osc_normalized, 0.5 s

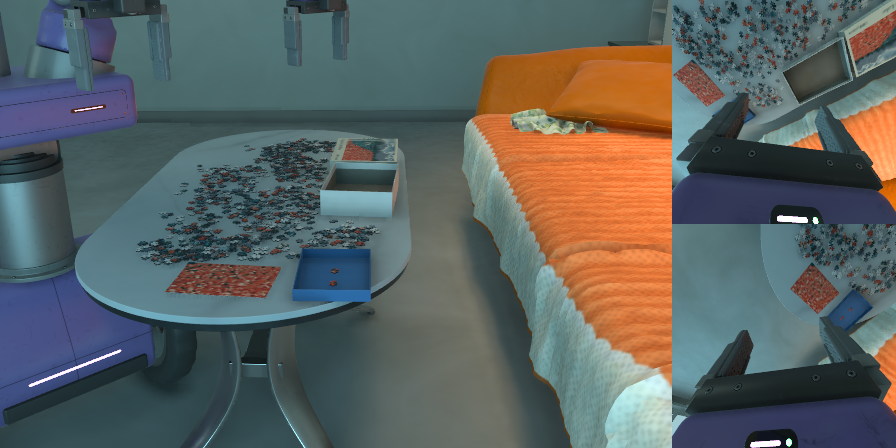R 525 -14 316, 0 0 -100, 0 100 0, 94. L 426 396 292, 0 0 -100, 0 100 0, 94. Camera 1378 -425 453, -69 63 -35, 67 74 -1

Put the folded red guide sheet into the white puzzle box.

[-0.063, -0.199, 0.002, 0.000, 0.000, 0.000, -1.00, 0.169, -0.409, -0.281, -0.002, 0.002, -0.350, -0.32]
